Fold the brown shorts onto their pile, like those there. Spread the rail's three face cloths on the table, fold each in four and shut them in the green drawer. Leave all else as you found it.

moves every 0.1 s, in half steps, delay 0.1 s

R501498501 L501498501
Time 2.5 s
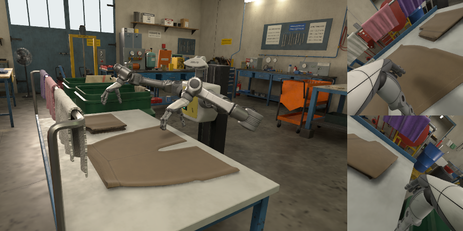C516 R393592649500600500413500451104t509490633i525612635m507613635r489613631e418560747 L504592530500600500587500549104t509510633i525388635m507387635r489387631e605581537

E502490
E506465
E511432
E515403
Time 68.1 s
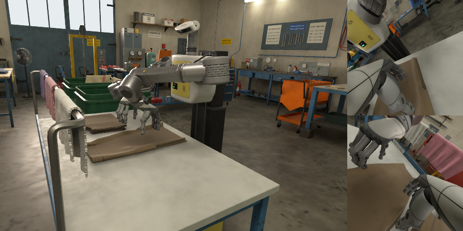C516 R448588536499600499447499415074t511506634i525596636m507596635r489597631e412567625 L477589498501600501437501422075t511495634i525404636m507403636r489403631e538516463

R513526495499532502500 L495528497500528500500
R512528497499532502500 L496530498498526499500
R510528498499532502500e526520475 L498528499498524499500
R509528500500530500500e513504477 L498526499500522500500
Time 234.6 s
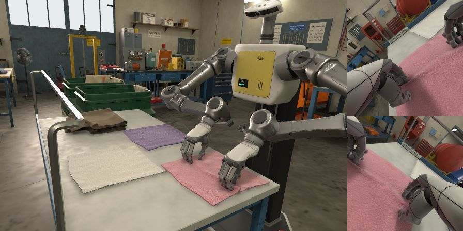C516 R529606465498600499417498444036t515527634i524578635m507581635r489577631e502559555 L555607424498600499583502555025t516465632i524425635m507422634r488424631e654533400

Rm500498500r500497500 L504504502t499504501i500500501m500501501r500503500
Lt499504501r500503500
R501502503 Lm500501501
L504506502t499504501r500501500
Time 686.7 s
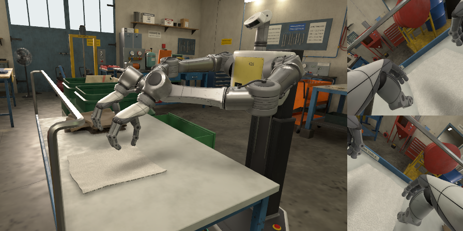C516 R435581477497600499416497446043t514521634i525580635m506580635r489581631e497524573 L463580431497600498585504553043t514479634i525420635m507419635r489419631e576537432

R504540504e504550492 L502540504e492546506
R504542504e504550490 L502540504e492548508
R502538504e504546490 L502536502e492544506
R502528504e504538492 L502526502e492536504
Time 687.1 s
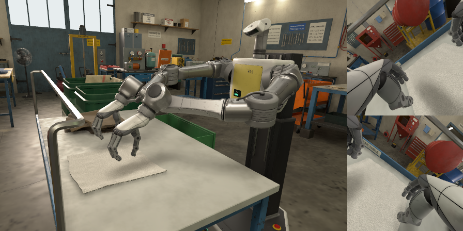C516 R435591477497600499416497446043t514521634i525580635m506580635r489581631e496534573 L463590431496600498585504553043t514479634i525420635m507419635r489419631e576546432

L502510502
hold
hold
hold
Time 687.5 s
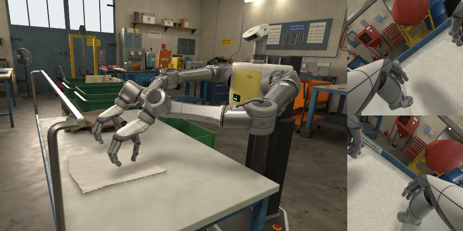C516 R435593477497600499416497446043t514521634i525580635m506580635r489581631e496535573 L463592431496600498585504553043t514479634i525420635m507419635r489419631e576548432

hold
R500506502 L500506502
R498512502 L498514502
R496518504 L496520502
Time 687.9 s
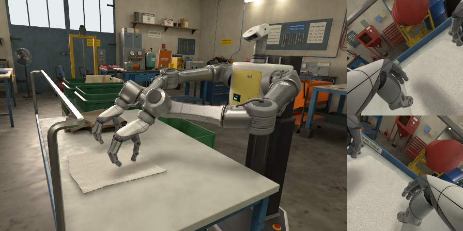C516 R435594477497600499416497446043t514521634i525580635m506580635r489581631e497536572 L463593431496600498585504553043t514479634i525420635m507419635r489419631e576549432

R494524504 L496524502500498498500
R492528502498502500500 L496528502
R494528502 L496532502
R494524502 L496530502
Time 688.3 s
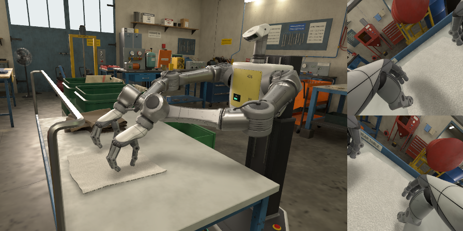C516 R433599476498600498416497446043t514521634i525580635m506580635r489581631e498539570 L462598431497600498584503554043t514479634i525420635m507419635r489419631e574551434

R494524504500500502500 L496528502
R496520504 L496520502
R498516504 L498516502
L500508502
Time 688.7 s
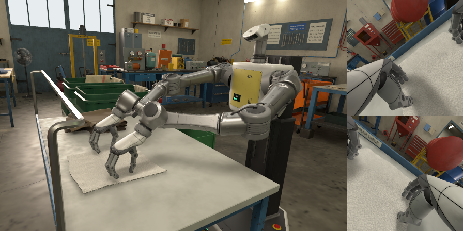C516 R431605476497600498416497447043t514521634i525580635m506580635r489581631e500543568 L460605430497600498584503554043t514479634i525420635m507419635r489419631e573555436

R502500504
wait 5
R504496504
hold
hold
hold
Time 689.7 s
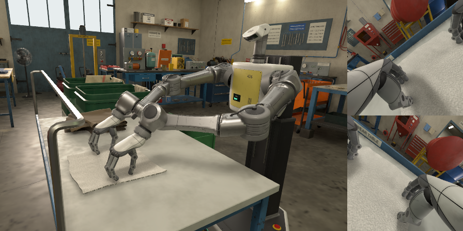C516 R431605476497600498416497447043t514521634i525580635m506580635r489581631e500543567 L460606430497600498584503554043t514479634i525420635m507419635r489419631e573555436

R504500504 L502500502
R504502504 L502504502
R504506504 L500508504
R504506504 L500508504
R502508504 L502510502
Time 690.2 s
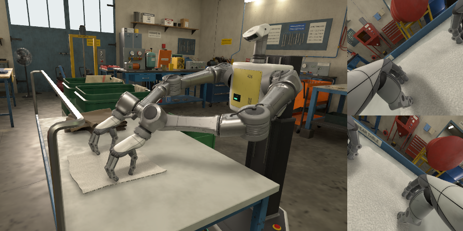C516 R431606476497600498416496447042t514522634i525580635m506580635r489581631e501544567 L460606430497600498584503554043t514479634i525420635m507420635r489419631e573555436

R502510504 L502508502
hold
Li500501500m500501500
R504508504t500500501r500497500 Lt500498500i500503500m500503500r500502500
Rt500508499i500496499m500498499r500494500 L504508504t501493499m500501500r500505500
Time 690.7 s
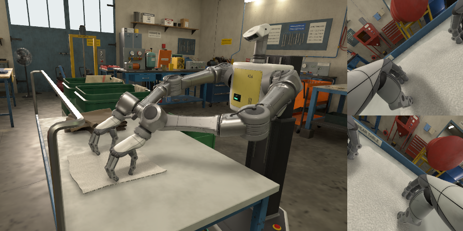C516 R431606476497600498416497447042t514522634i525580635m506580635r489581631e501544566 L460606430497600498584503554043t514478634i525420635m507419635r489419631e573555436

R506508506498500502500t501516497i499491498m500495499 Lt501485498i500506499m500503500
R508508506t502523494i499487497m500493498 L506508504498500502500t502478495i499510498m500504499r500504500
R506506506498500502500t501519495i499489498m500494499r500498500 L506506504t502478494i499512497m500506498r500503500
R506506504498500502500t500513497i500492499m500495500r500497500 L506506504498500502500t501484495i499510498m500507499r500504500
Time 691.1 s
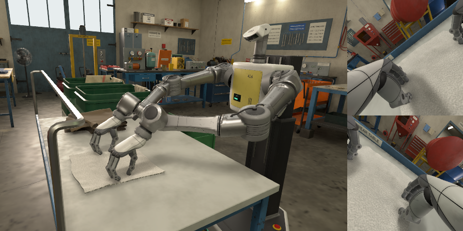C516 R432607477496600498416496447017t517539630i524570633m506575633r489575631e500545569 L461607431497600497584504554021t517462631i524427634m507424634r489425631e574556436

R508504506498500502500t499507498i500495499m500496500r500496500 L508504504t500491497i500507498m500506499r500504500
R510504508t499506499i500494499m500495500r500495500 L508504506498500502500t499495499i500506499
R508506508498500502500t499506499i499493499m500495500r500495500 L506506506t499495499i500506499m500504500r500503500
R508508506t499506498i499493499 L506506504500500502500t499495499i499506499r500503500
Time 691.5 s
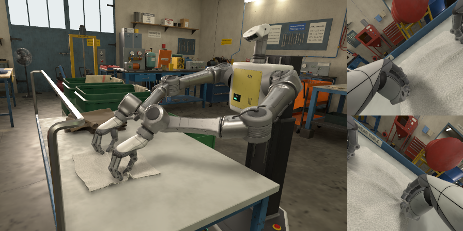C516 R432607477495600496416494447007t518545630i524567633m506570633r489570631e498545572 L462607431495600496584506554006t518453629i524433633m507430633r489429631e575557435

R508508506498500502500t499508497i499492498m500495499r500496500 L508506504500500502500t499494498i499507499m500504500r500503500
R508508506498500502500t500508497i499491498 L508508506498500502500t499493498r500503500
R508510506498500502500t499508498 L506510506498500504500t499493497i499508498m500504499
R508510506498500504500t500508498i499491498m500496500r500498500 L508510504498500504500t500492497m500504499r500502500
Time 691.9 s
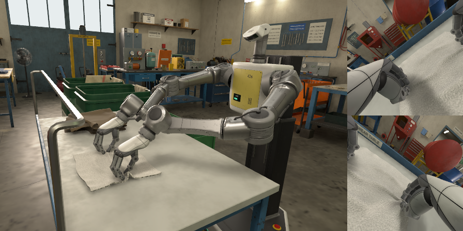C516 R433607478492600494416490447004t518546630i524566634m507567633r489566631e497546575 L463607432493600495584509554004t518453630i524434634m507431634r489433631e577558434

R508512506t500509497i499490497 L508510504498500502500t500492497i499509497m499505499r500502500
R508512506498500502500t500509497i499489497m500495500r500498500 L508510504498498502500t500492497
R508512506t500509496i499488496r500498500 Lt500492497
Rt500509497 L504510502498500500500t500492497m500504499
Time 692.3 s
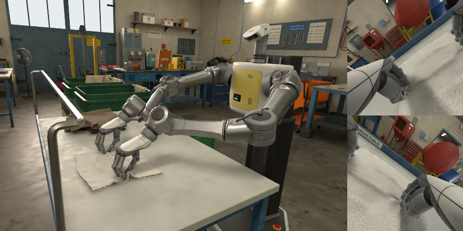C516 R434607478489599492416487447003t518547630i524567635m507565634r489564631e496547577 L463607432489599493583513554003t518452630i524434634m506432634r489435631e578560434

Rt500510496i499487496m499495498r500498500 Lt500492497
Rt500510496 Lt500492497
Rt500510496 Lt500492497r500501500
R502510504t500510496 Lt500492497
Rt500511496m500495499 Lt500492497
Rt500511496r500499500 Lt500492497
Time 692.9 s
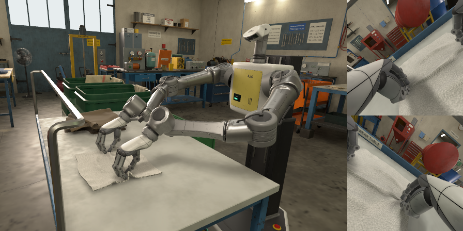C516 R434607478489599492416487447002t518547631i525566635m506564634r489561631e496547578 L463607433489599492583513553003t518452630i524434634m506432634r489436631e579560434

Rt500511495 Lt500492497
Rt500511495i498487496m500495498 Lt500492497i499510498
Rt500512495 Lt500492497
R504508504502500498500t500512495 L502506500502500496500t500491497m500505499
R504502502504498496500t500512495r500499500 L502502500504500494500t500490497r500501500
R502496502506498494500t500512495 L502494502504500494500t500490496i499510496
R502488502504500494500t500512495 L502486502t500489495i499511496m500506498r500502500
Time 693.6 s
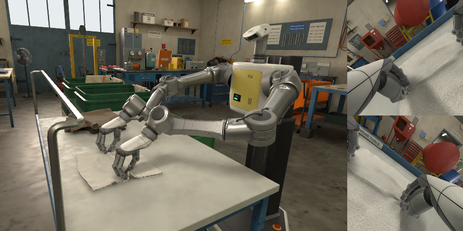C516 R434607478491599494416489446001t518547631i525565635m506564634r489561631e496547577 L463606432491599494584511554003t518452631i524434635m506433634r489436631e578559434

R502478502504500496500t500512495m500495499 L502478502502500496500t500489495
R502472502504500496500t500512495i498488496 L502472502504500494500t500489496
R502468502502500494500t500513495 L502468504504500494500t500489496
R502470502502500494500t501513495i498488496r500499500 L500468502502500494500t500489495
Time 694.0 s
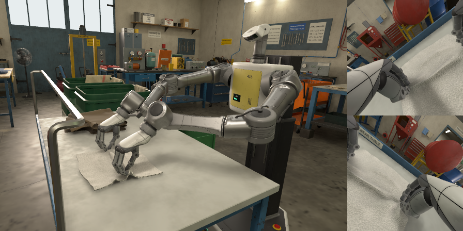C516 R434603478494600497416493446000t518547631i524564635m507562635r489560631e496543575 L464602432494600497584507554002t518453631i524436634m506433634r489438631e577556433

R500472504504500494500t501514495i499487496m499495498 L500470502502500494500t500488495m500506498r500501500
R502474502t501514495 L500474502502500494500t500488495i500510497
R502476502502500496500t501514494r500499500 L502478502502500496500t500488495
R502482502502500496500t501515494i498487495m500494498r500498500 L500480502502500498500t500487495i499510497m500506498
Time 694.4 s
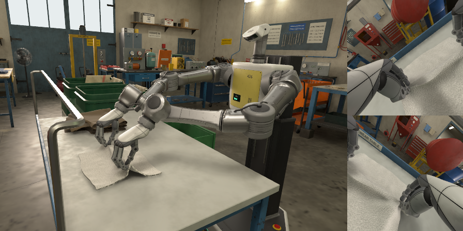C516 R434597478498600499416497446000t518547632i525563636m506562635r489559631e496540574 L464597432498600499584502554001t518453631i524437634m507434634r489439631e575552433

R502488502t501515494i498487495 L500486502502500498500t500490496m500506499r500501500
Rt501515494 Lt500490496
R504496504t501516493i498486495 Lt500490495i499508497r500501500
Rt501516493 Lt500489495r500501500
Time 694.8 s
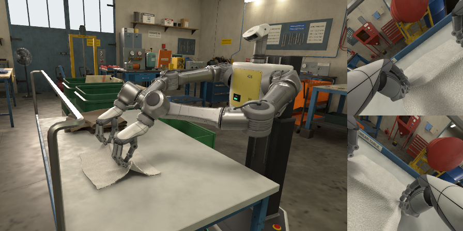C516 R434595478499600500416499446000t518546632i526563635m506561635r489557631e497538573 L463595432499600500584500554000t519449630i524440634m507438635r489439631e574551433

Rt501516493 Lt500489495m500504498r500501500
Rt501516493r500499500 Lt500490496
Rt501516493m500494497 Lt500489496r500501500
Rt501516493 Lt500489495i499509497
Rt501516493 Lt500489495m499504498
Rt501516493 Lt500489495i498510497r500501500
Rt501516493 Lt500489495
Rt501516493 Lt500489495
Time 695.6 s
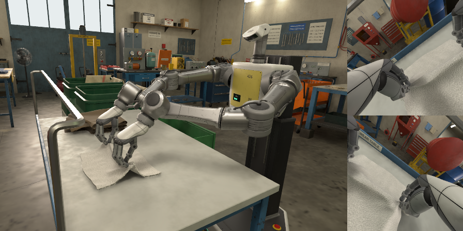C516 R434595478499600500416499446000t518546632i526562635m506561635r489556631e497538573 L463595432499600500584501554000t519449631i525440634m506439634r489441631e574551433

Rt501516493 Lt500488495
Rt501516493 Lt500488495
R502500504t501516493 L502498502t500488495
R500504504t501516493 L502504502t500488495i499510496m500504499r500501500
R500510504t501516493 L502510500498500502500t500488495
R502514504498500502500t501516493 L502514500t500488494
R502518504t501516493 L502516500t501487494i498511496r500501500
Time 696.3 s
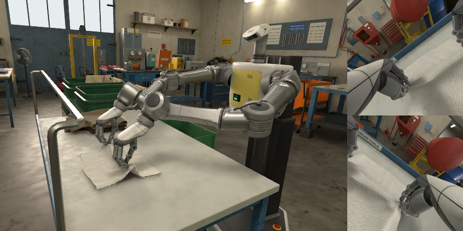C516 R434597478499600500416499446000t518546632i526562635m506561635r489556631e497539572 L463597432499600500584501554000t519449631i525440635m506440634r489442631e575551433

R500520506t501516493 L500518502498500502500t501487494
R500520506500500502500t501516493 L500520500t501488495
R500518504t501516493 L502520498t501487494m500504498
R500516504498502502500t501516493 L502516498498500502500t501487494
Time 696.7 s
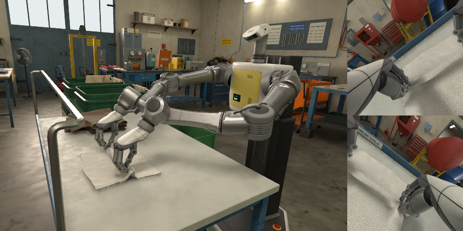C516 R434601478498600499416498446000t518546632i526562635m506561635r489556631e497542573 L463601432498600499584503554000t519449631i525440635m506441634r489443631e575554434

R500512506t501516493 L502512500t501487494
R500508506t501514494i497488496m500495498r499501500 L502508502t500489495i498510496m500503499
Rt500506498i498493498m500498499r499503500 Lt499499499i498505498m500501500r500497500
Rt499495501i499499499m500501500r500506500 Lt498510502i499499500m500497501r500494500
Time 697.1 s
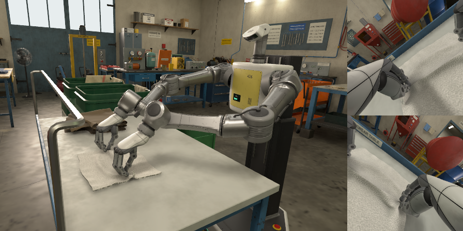C516 R433604478497600498416497447000t518546632i526562636m507561635r489557631e498544572 L463604431497600498584504554000t519449631i525440635m506441634r489443631e576556434

Rt499492502i499501500m500502501r500506500 Lt498513503i500497500m500496501r500493500
Rt498491502 Lt498512503
Rm500501500r500502500 Lt499507502
Rt499494501i500503500m500503500r500504500 Lt499505500i500496500m500497500r500497500
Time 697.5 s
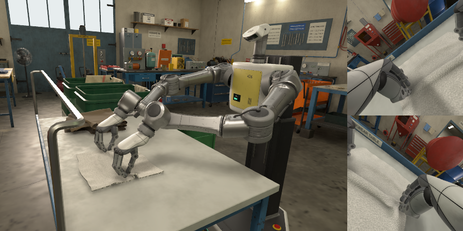C516 R433604478497600498416497447007t517539634i525563636m507563636r489563631e498544572 L463604431497600498584504554006t517460634i525438635m506438635r489437631e576556434

Rt499496500i500504500m500505500r500505500 Lt499504500i500495501m500495501r500496500
hold
Lm500497500
hold
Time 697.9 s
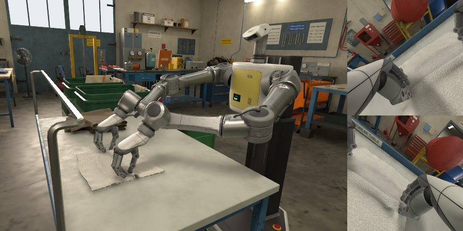C516 R433604478497600498416497447018t516533635i524567636m507568636r488568631e498544572 L463604431497600498584504554017t516466634i525433636m506432636r489432631e576556434

Lt500501500
Rt500498500i500503500m500502500r500502500 Lt500503500i500498500m500498500r500498500
Rt499496500i500505500m500504500r500505500 Lt499505500i500495500m500496500r500495500
hold
hold
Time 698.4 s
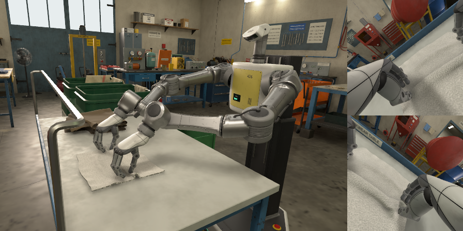C516 R433604478497600498416497447023t515531635i524571636m507570636r488571631e498544572 L463604431497600498584504554023t515469634i525429636m506429635r489429631e576556434

hold
hold
Rt500498500i500502500m500502500r500501500 Lt500502500i500498500m500498500r500498500
Rt499496500i500504500m500504500r500504500 Lt499504500i500496500m500496500r500496500
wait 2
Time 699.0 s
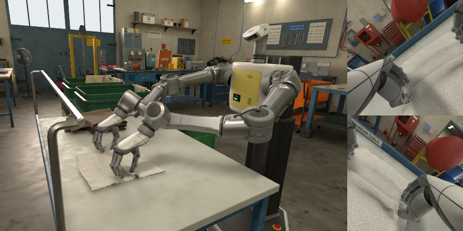C516 R433604478497600498416497447031t515527635i524575636m507574636r488575631e498544572 L463604431497600498584504554032t515473634i525425636m506425635r489425631e576556434

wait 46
Rt500498500i500501500m500502500r500501500 Lt500502500i500498500m500498500r500498500
Rt499496500i500504500m500504500r500504500 Lt499504500i500496500m500496500r500496500
Lm500496500
hold
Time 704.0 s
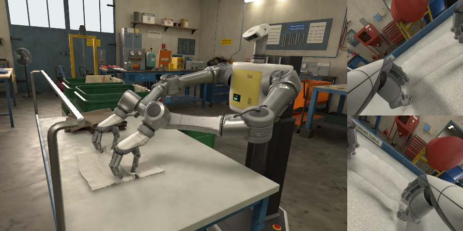C516 R433604478497600498416497447039t514523635i525578636m507578636r488579631e498544572 L463604431497600498584504554039t514477635i525421636m506422635r489421631e576556434

hold
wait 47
R504494504 L502494502
R504488504 L502488502
R502482504e500488496 L502480502e490486502
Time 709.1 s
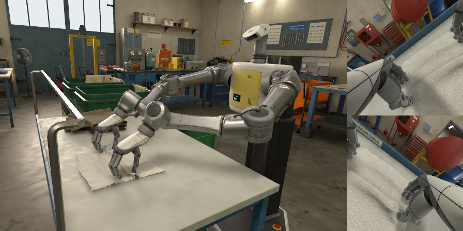C516 R433603478497600498416497447042t514522635i525580636m507580636r488581631e497543573 L463603431497600498584504554042t514478635i525420636m506420635r489419631e576556434

R502476504 L502476502
R502472504 L502472502
R504470502 L502470504
R504470502 L500470504
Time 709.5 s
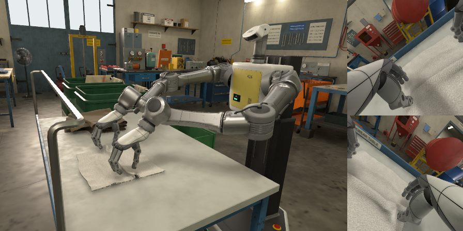C516 R433598478497600498416497447042t514522635i525580636m507580636r488581631e496540574 L463598431497600498584504554042t514478635i525420636m506420635r489419631e576553433

R502472504 L500472502
R502476504 L502474502
R502480504 L502478502
R502484504 L502484502
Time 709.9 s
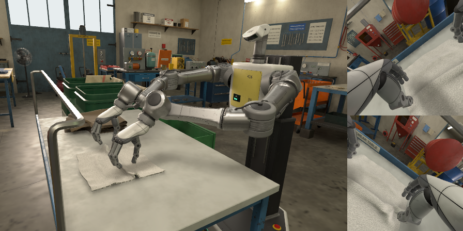C516 R433594478497600498416497447042t514522635i525580636m507580636r488581631e496537574 L463594431497600498584504554042t514478635i525420636m506420635r489419631e575550433

hold
hold
hold
R504504504 L502504504
R502512504 L502512504
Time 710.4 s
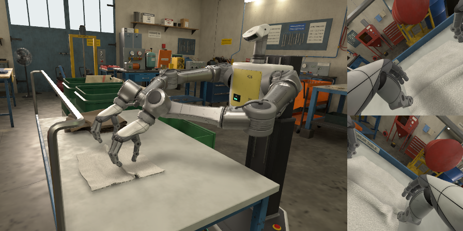C516 R433593479497600498416497447042t514522635i525580636m507580636r488581631e496537574 L463593431497600498584504554042t514478635i525420636m506420635r489419631e575550433

R500518506 L502520504
R500522506 L500522504
R500526506500498502500 L500524506
R500528506 L502526506
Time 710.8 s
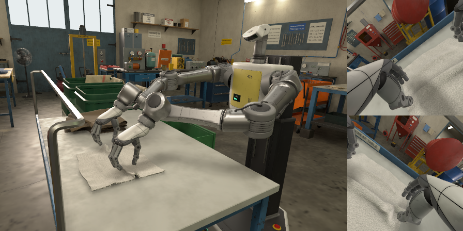C516 R433597479497600498416497446042t514522635i525580636m507580636r488581631e496540574 L463598432497600498584504554042t514478635i525420636m506420635r489419631e575553433

R500526508 L504528506
R500524506 L502526506
R502520506 L502520506
R502516504 L502514504
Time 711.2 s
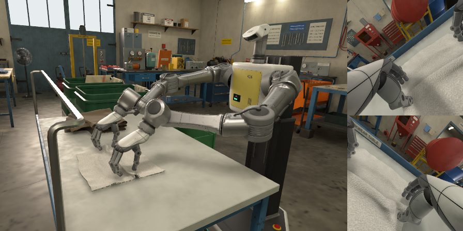C516 R432603480497600499416496446042t514522635i525580636m507580636r488581631e497543574 L463603432497600498584504554042t514478635i525420636m506420635r489419631e576556434

hold
R502500504 L502500502
hold
hold
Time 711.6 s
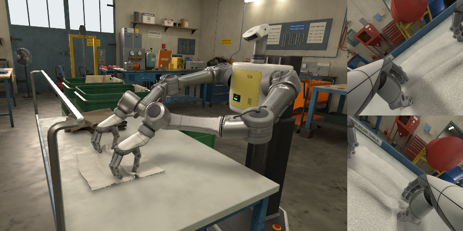C516 R432605480496600499416496446042t514522635i525580636m507580636r488581631e497544574 L463605432497600498584504554042t514478635i525420636m506420635r489419631e576557434

hold
R504500502 L502502502
R504502502 L502504502
R502504502 L500506502
R502504504 L500506502
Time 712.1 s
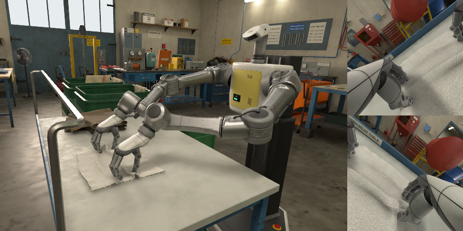C516 R432606480496600498416496446042t514522635i525580636m507580636r488581631e497545573 L463606432497600498584504554042t514478635i525420636m506420635r489419631e576557435

R502504504 L502508502t500500499
Rt500499499
hold
R502504502t500501500i500498500m500498500r500498500 Lt500499500i500503499m500502500r500502500
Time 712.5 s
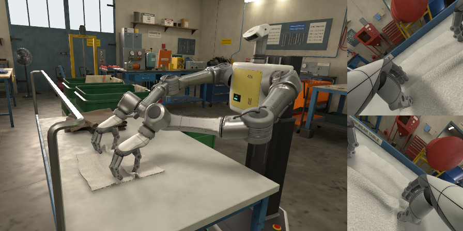C516 R432606480497600498416496446042t514522634i525580636m507580636r488581631e498545573 L463606432497600498584504554043t514479634i525420636m506420635r489419631e575557435

Rt500501500 L502506504t500496500i499504499m500501500r500505500
R502504504498500500500t501509499i500494499m500497499r500495500 L504508504t501485498i499509498m500504499r500506500
R502504504498500502500t502522495i499488497m500494498r500493500 L504508504500500502500t502473493i499515497m500507498
R504504504t503533490i499482495m499490497 Lt504464488i498520495m500511497r500503500
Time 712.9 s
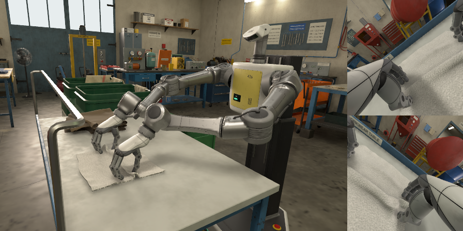C516 R432606480496600498416496446035t514525633i525576635m507577635r488577631e497545574 L464606433497600498584504554032t515472633i524426634m506422635r489425631e576558435

R504504504498500502500t503532488i499482494m499489497r500495500 L504504504498500502500t502472489i499517495m500510497r500504500
R504502504498500502500t501521492i499486496m500491498r500495500 L506502504498500502500t500483493i499513496m500509498r500506500
R504500504498500502500t500513495m500494499r500495500 L506504504t500485494m500507499r500506500
R504502504498500502500t500514494i499487497m500494499r500495500 L506504504500500502500t500484493i498514496m500508499r500505500
